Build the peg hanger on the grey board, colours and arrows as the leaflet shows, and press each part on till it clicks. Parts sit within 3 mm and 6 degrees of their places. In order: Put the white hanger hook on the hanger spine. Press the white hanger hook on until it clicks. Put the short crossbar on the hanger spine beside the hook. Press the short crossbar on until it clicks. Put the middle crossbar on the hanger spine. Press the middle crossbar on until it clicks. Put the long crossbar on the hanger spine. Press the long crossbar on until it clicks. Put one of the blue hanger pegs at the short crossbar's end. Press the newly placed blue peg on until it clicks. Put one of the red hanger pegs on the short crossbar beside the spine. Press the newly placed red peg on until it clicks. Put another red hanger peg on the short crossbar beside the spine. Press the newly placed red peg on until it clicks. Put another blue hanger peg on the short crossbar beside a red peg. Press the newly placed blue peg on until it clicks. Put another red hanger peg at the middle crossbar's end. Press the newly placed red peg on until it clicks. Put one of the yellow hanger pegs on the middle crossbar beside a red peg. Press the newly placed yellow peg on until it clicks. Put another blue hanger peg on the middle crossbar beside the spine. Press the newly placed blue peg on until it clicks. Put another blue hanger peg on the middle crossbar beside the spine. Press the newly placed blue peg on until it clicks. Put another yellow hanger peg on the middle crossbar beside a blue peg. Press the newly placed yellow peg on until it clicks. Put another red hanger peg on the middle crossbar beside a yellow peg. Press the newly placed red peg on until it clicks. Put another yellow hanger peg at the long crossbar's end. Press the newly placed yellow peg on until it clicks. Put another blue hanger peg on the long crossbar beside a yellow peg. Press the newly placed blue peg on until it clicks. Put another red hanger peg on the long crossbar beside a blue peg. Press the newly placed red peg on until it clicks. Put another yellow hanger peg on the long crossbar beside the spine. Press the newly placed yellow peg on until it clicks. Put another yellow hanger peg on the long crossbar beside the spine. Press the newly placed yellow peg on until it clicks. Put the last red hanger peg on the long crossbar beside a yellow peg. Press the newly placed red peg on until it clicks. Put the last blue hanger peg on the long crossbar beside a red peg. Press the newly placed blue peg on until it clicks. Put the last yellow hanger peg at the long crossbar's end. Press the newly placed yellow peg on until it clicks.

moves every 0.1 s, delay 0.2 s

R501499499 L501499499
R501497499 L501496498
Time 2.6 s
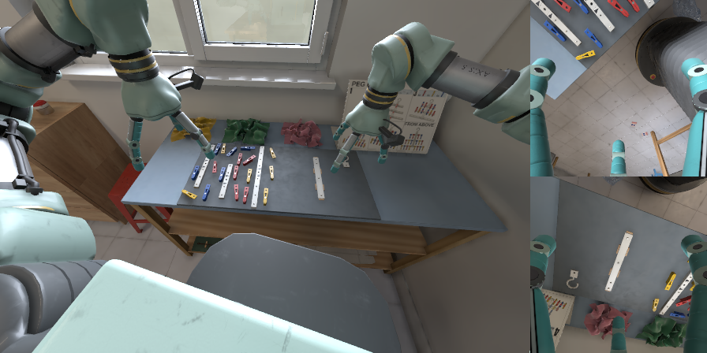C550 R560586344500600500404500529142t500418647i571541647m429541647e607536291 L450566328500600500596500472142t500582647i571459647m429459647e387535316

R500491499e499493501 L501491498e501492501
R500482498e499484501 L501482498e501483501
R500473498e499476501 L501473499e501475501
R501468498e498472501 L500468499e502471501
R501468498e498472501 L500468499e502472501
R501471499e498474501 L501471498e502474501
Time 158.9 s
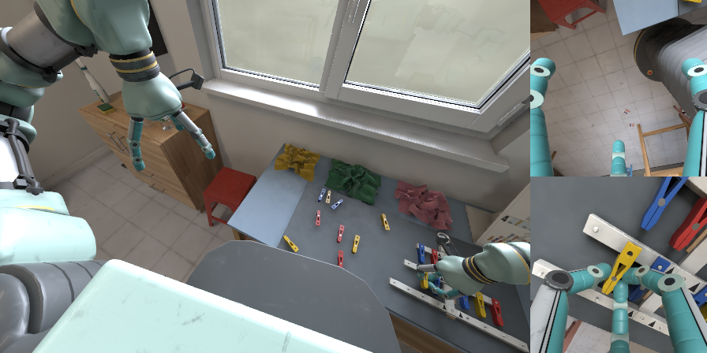C550 R629662278493600503587507451011t500482646i509508644m492508644e642567216 L450565328500600500596500472142t500582647i571459647m429459647e387535316

hold
hold
R499500498t500507497i497495498m502496498
Rt500502499i499498499m501499499
R498498497t500499500i501500500m499500500
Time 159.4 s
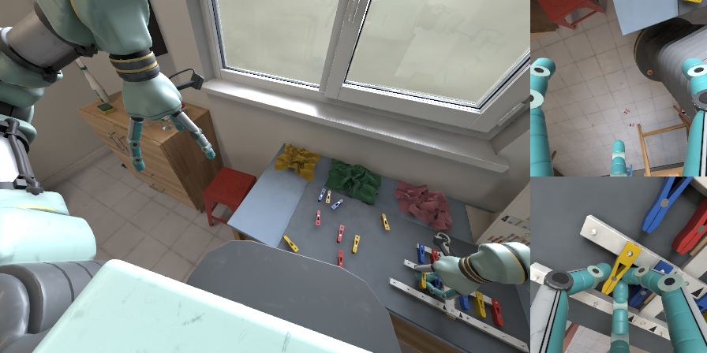C550 R629663278493600503587507451011t500482646i508508644m492508644e642569217 L450565328500600500596500472142t500582647i571459647m429459647e387535316

R498494496t500498500i502501500m498501500
R498485497499500499500t500497500i503502500m497502500
R501478500498500498500t500496499i504502500m496502500
R511480506495500490500t500492500i511505502m489505502
R520488511491500483500t500494500i511504502m489504502
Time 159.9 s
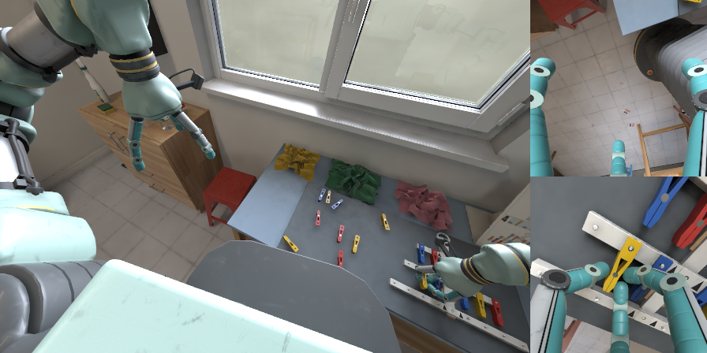C550 R628661277494600502587506451017t500479647i511509644m490509644e642568216 L450565328500600500596500472142t500582647i571459647m429459647e387535316

R520497512491500482500i510503502m490503503
R515502509494500487500m494502501
R507508503497500493500
R502512500m498501500
R500514498
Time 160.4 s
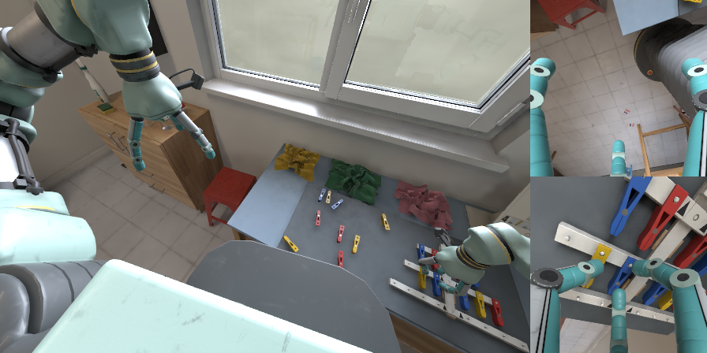C550 R636658281514599492586484452038t500472646i523513646m477514646e642569223 L450566328500600500596500472142t500582647i571459647m429459647e387535316

R501515497
R502514497t500496502
Rt500494504
Rt500492505
Rt500490506
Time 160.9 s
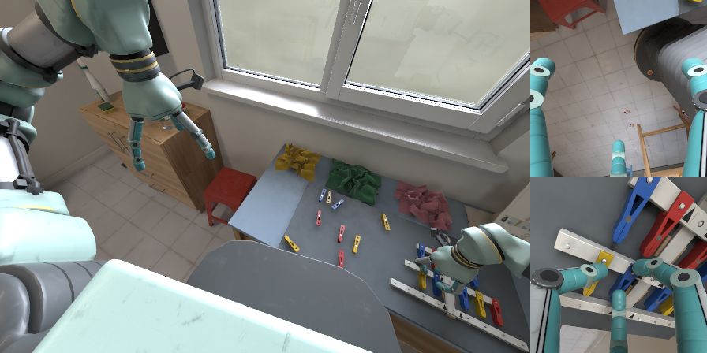C550 R637660282514599493586484452035t500478643i523513646m476514646e643571226 L450566329500600500596499472142t500582647i571459647m429459647e388535317

Rt500488506
R505510495t500493505i499500500m501499500
R504502496t500496503i496498499m504497499
R502493496t500500501i492495497m508495497
R489485498499499499500t500504499i489493496m511494496
